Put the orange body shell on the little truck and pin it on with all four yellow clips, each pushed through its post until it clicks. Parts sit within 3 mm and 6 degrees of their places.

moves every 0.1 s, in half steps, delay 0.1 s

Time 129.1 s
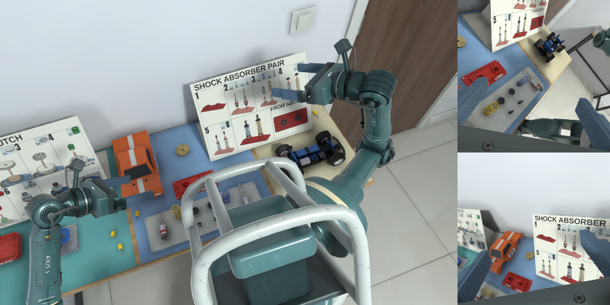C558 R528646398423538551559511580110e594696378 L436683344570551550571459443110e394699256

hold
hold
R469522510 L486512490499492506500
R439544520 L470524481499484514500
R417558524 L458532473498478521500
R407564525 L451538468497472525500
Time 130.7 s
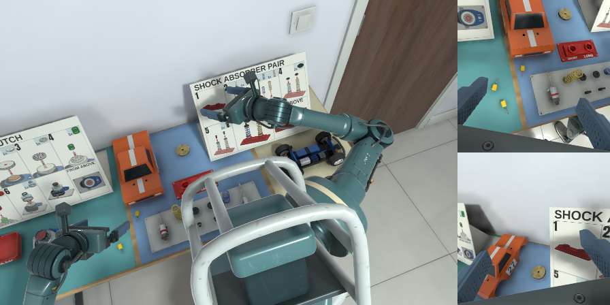C558 R479680412423538552560512579110e590690384 L410703326509578562600493494110e393692225

R404564510497506494500 L472520479490482510500
R396568501496508491500 L484510489
R397566491494512487500
R399562480491516485500
R401560470487520482500 L500500500
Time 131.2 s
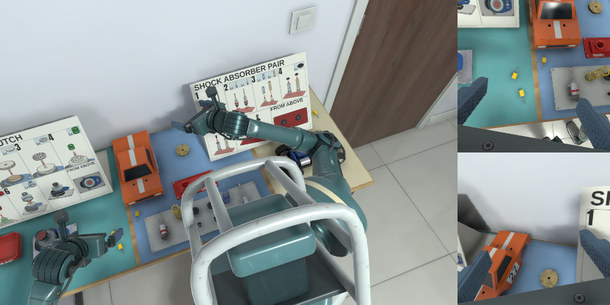C558 R451698412431547556566510574110e550711387 L404707322497582557600500506110e393690222

R401558459484522481500e365488497
R403554449482524479500e373452505
R408550444480528479500e371432497
R409548440478528480500e368426482
R409548438478528478500e369424463
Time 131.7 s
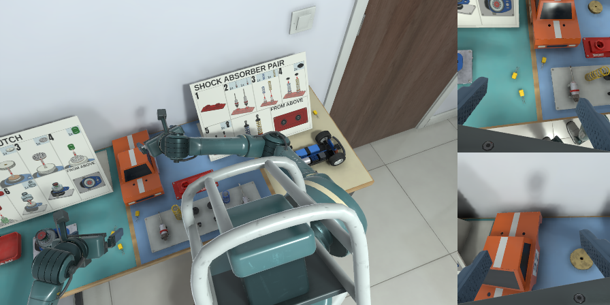C558 R427711401454565560582506557110e521703386 L404707322497582557600500506110e393690222

R414546441476526480500e378428447
R425538447479524486500e397438438
R448528459484518491500e427456444
R474516480489508496500
R493506495
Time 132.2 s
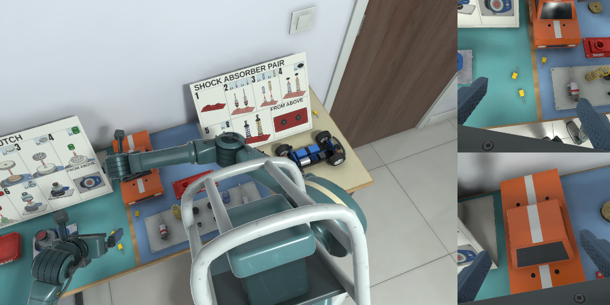C558 R406722387480581555594500534110e490685371 L404707321497582557600500506110e393690222

hold
hold
R501518526500500500500
R501536551
R500546553
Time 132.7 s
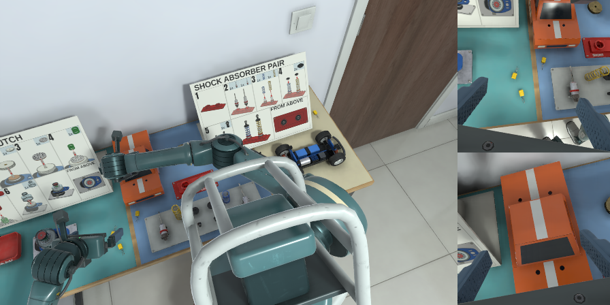C558 R405724388480582554594500534110e490686371 L404707321497582557600500506110e393690222

R495542540
R495526519
R499508504
hold
hold
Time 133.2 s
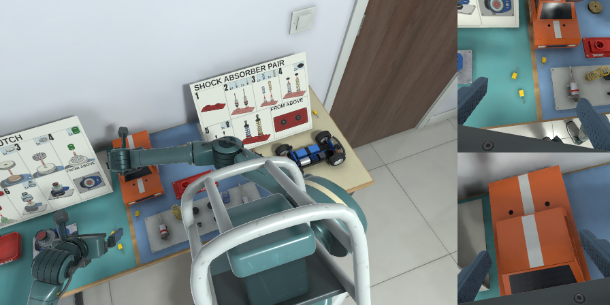C558 R405732397480582554594500534110e491688371 L404707322497582557600500506110e393690222

R496514509
R493526518
R493528520
R497522515502502500496
R497512507
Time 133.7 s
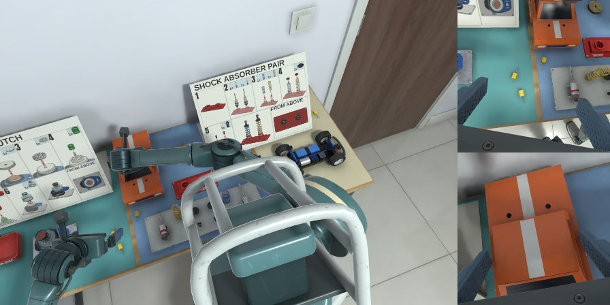C558 R404737401480582554594500534110e489689368 L404707322497582557600500506110e393690222

R498504502500500500496
hold
R500496502
R502466502500500500496
R502430502
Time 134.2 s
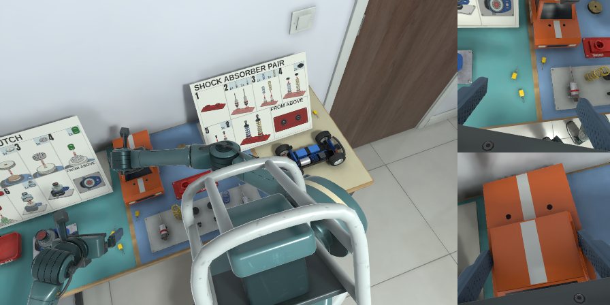C558 R403737401481582554594500534105e489688369 L404707322497582557600500506110e393690222

R504402497
R507388493
R514392477
R521406459 L504500501
R534430443500494500500 L522500510500504500500
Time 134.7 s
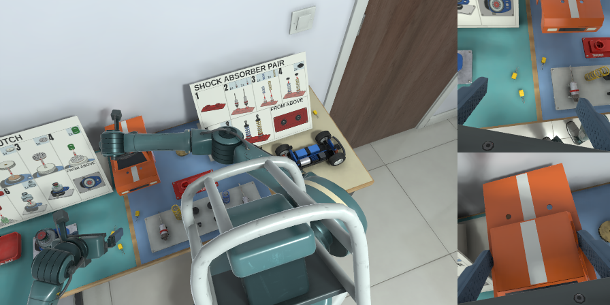C558 R406710397480582554594500534105e491677374 L404707322497582557600500506110e393690222

R549450436500484500500e540480541 L543500523502510500500
R573462454500470500500e571486562 L559502534502514498500
R590466479498454500500 L568502538502516498500
R602468501498444500500 L577500543502516498500
R608468512500438500500 L579500544503518495500
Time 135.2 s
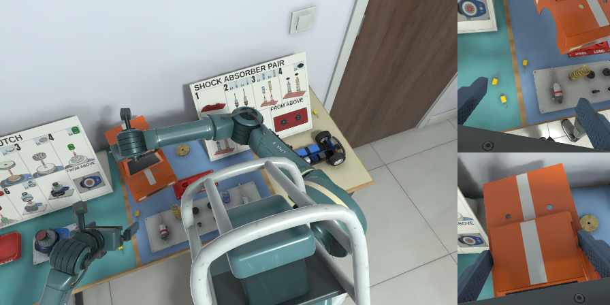C558 R422698386469582549584500554105e506674387 L416708328504581558600498496110e392695232

R613472518500440500500 L581500544503520495500
R616478521500446500500 L581500544501518496500
R618484523500452500500e649516513 L581500544502518498500
R618488523500456500500 L581502544504518497500
R620492522502460500500 L579502542503518495500
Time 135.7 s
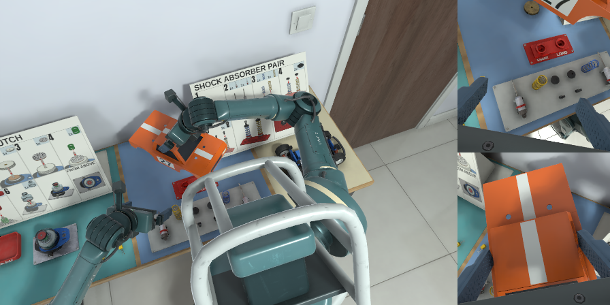C558 R456691391447582524541500591105e554677399 L441707342518579558597495477110e395700257

R622494524502466500500 L579500542503518495500
R622496524500468498500 L581500544506518497500
R620500524500470498500 L581500544506518497500
R620500524500472500500 L581498542506518497500
R622500524502474500500 L579498542508518497500
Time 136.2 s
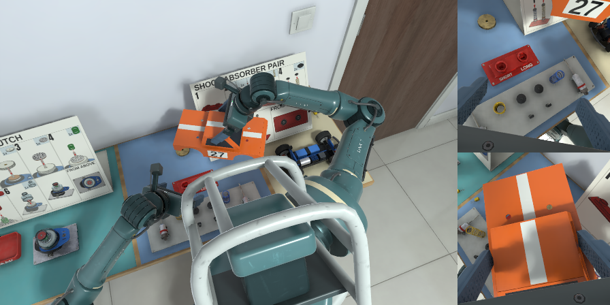C558 R489690398443582506511500599105e593671385 L463708354530576557592493460110e403702276

R623500526502472500500 L581500544509518496500
R622500524502472498500e572454417 L581500544509518494500
R622500524500474498500e554468427 L579500544509518494500
R622502522500474498500e543480435 L579498542511518496500
R624506522502474498500 L581498542511518496500
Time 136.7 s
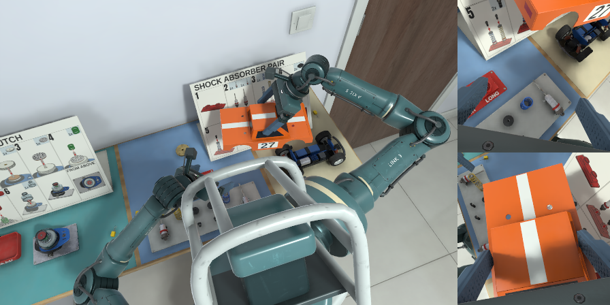C558 R519690404443582493488500599105e611661366 L483707365542571557584493446110e412704288

R624510524502476498500 L581498542511518494500
R622516524500480498500 L581500542513518494500
R620522524500484498500 L579498544513516494500
R618528523500488498500 L579498542513516492500
R618534523500490498500 L581498542513518492500
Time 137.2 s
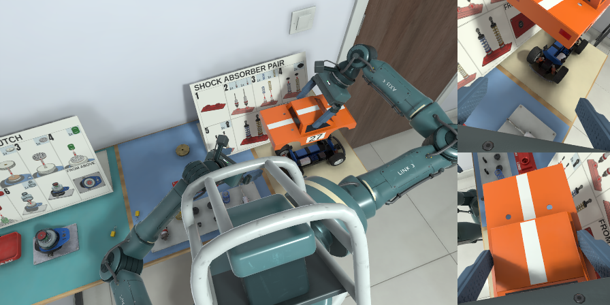C558 R556694411445581482468499595105e618657354 L508707378556561556572497431110e428704302

R617540525 L579500540511518492500
R613544526499498496500 L576498539511518492500
R597542521e498512509 L565498533509516492500
R578534516 L552498527507512495500
R547520510 L529498515505506495500
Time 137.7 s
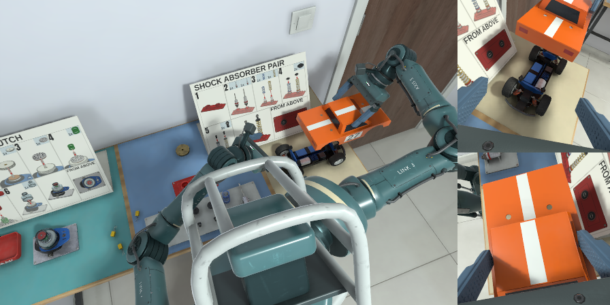C558 R585704417446581480465500594105e618659354 L528707389569552551560499420110e443703309

L509498504
L500500500
R498500500
R496502501
R470510489
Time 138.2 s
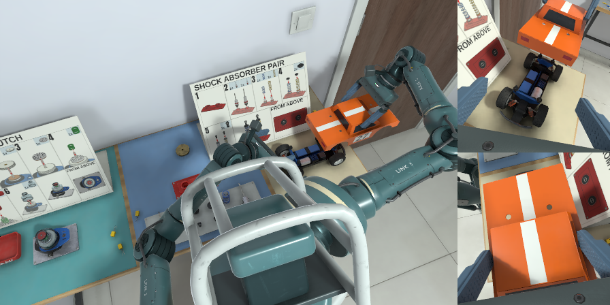C558 R589706418446582480465500593105e617659355 L530706390570550551559500419110e444703310

R439518477
R417524467500502498500
R403530461
R408536462500502500500
R421540468
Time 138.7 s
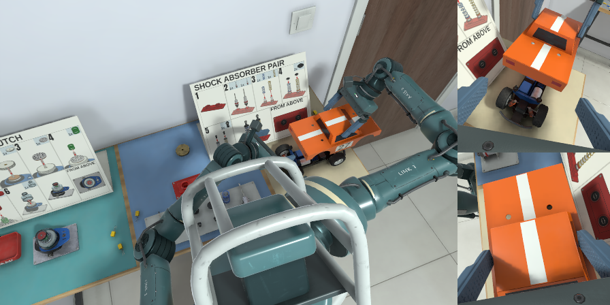C558 R569713410447583480465501594104e619657350 L530706390570550551559500419110e444703310

R449548479
R476554490
R493538497
R500514500500500498500
R500500500
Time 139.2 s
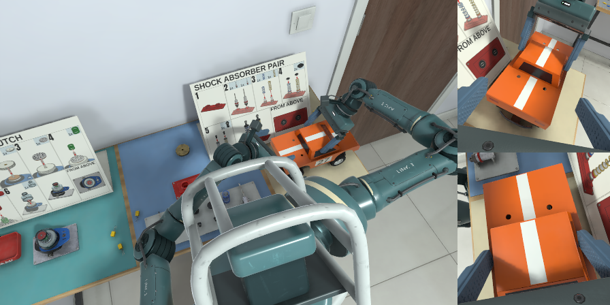C558 R560724406447582480466501594104e618658352 L530706390570550551559500419110e444703310

hold
R500500500498500500508
R496514499496502503500
R491528496494502503500
R493532497494500503500
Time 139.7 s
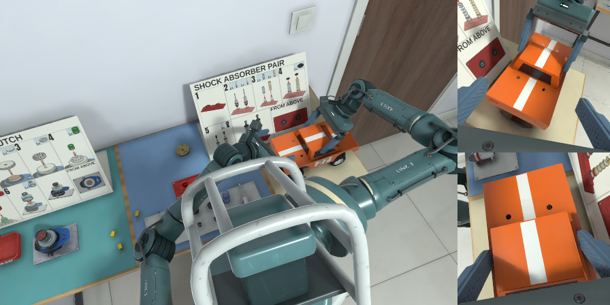C558 R559726406447582479467503594105e618658353 L530706390570550551559500419110e444703310

R498528498e499512506
R500524498
R500520500
R500514500
hold
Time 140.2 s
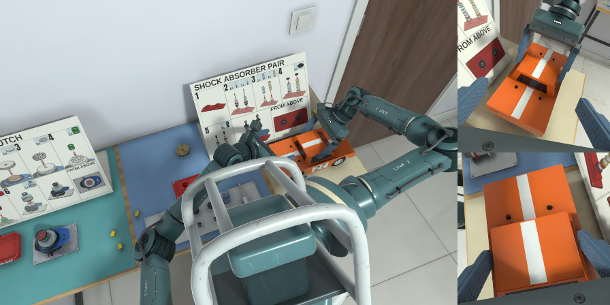C558 R558733406446581477467504594105e617660355 L530706390570550551559500419110e444703310

hold
hold
R500500500500500500510
hold
hold
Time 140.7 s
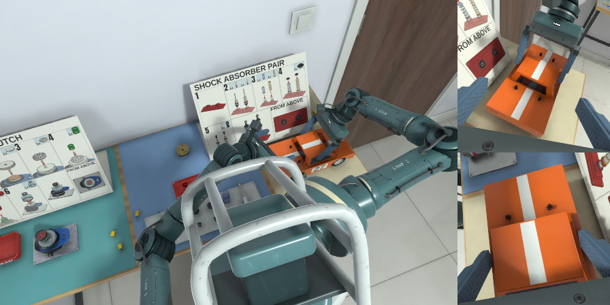C558 R558733406446581477467504594110e617660355 L530706390570550551559500419110e444703310

hold
R509488504 L483500495496494503460
R525462512 L450504483491484508460
R523434514502502500500 L417506471486474511460e447504477
R500414510506508501500 L393506461480468512460e437506469
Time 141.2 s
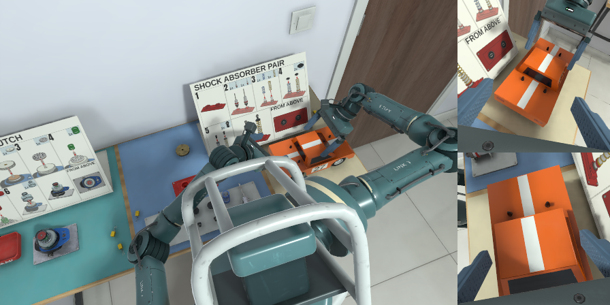C558 R562727407446581478467504594110e618660354 L523707387564555554565498424093e440703308

R462420501509512504500 L380508455476464513460
R417446489513514506500 L374510454476462513460
R387470480515516503500 L376514454476460511461
R380482476513516504500 L376518454477462508500
R379486474511516504500e489502527 L377522452479462508500
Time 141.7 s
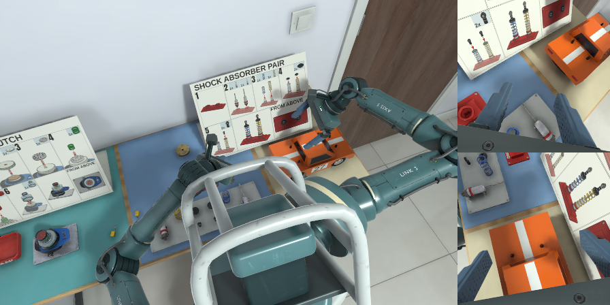C558 R540712404442581495480492598110e619656350 L487711373535573558589492456044e418703295

R379488472507516503500e482508544 L377526454481462506500
R379488472503516504500 L379532453485462505500
R379488472500516502500 L379538453487464506500
R378488470496516501500 L382542455489464506500
R380490469492518501500 L384546456491464506500
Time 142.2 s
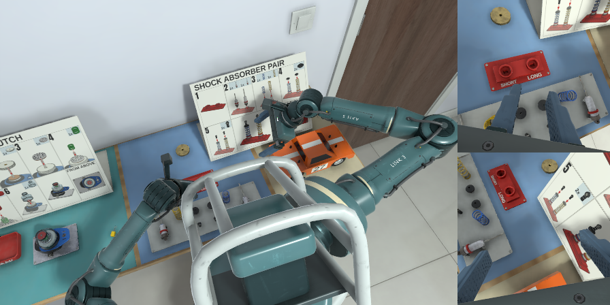C558 R507708396442581506495489599110e610661368 L454720360511582556599493491032e405705277

R382490469490518502500 L386550454491464508500
R382488469488518500500 L388550454491464508500
R389488470488516500500e381560583 L394546457493466507500
R403492473488514502500 L408540464493470505500
R432494482492510501500 L436528473494478503500
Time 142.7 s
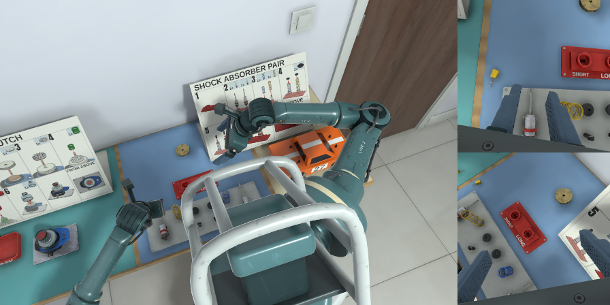C558 R477706388443582507510499600110e581678392 L425732349489586550597499523032e398707257

R470496491 L471514487
R493498497
hold
hold
L500500500
hold
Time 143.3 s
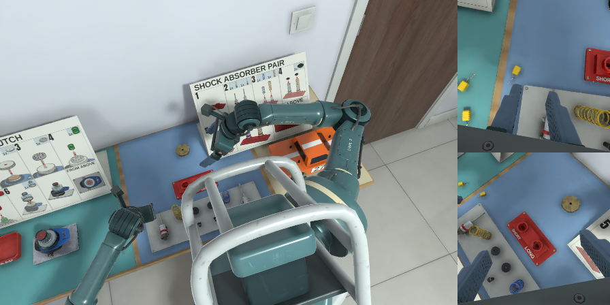C558 R473705387443582507511500599110e576680394 L421734347487587548596500527032e398707255

B499500509
B499499525
B499497542
B499496554
B498496561
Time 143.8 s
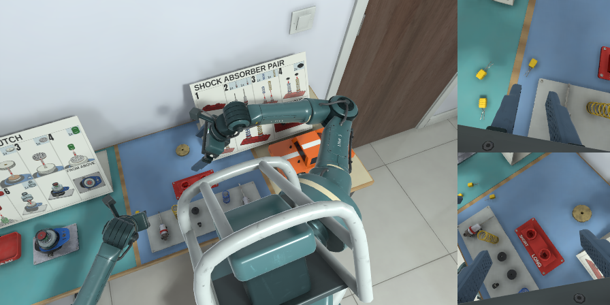C558 R461705381443582500500500600110e563680400 L415734336481587546593500538032e402707242

B498497562
B499497556
B499497545
B499498529
hold
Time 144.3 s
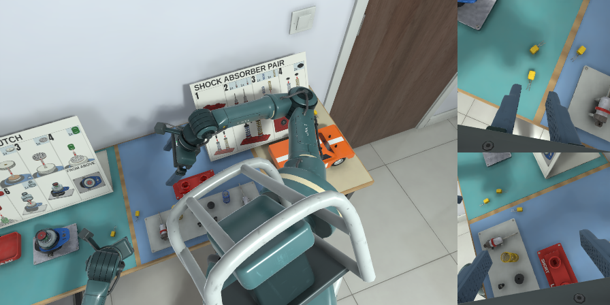C558 R444705370444582489481500598110e540680407 L406734317473587542584500554032e411707222

hold
hold
hold
hold
L491528516
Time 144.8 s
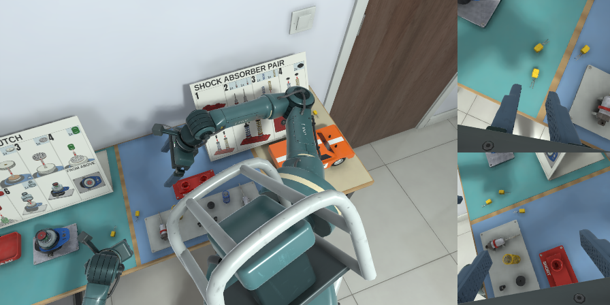C558 R444705370444582489481500598110e540680407 L406734317473587542584500554032e411707222

L483556532500502500500
L480566536500504500500
L480562534
L485552527
L490540520500502500500
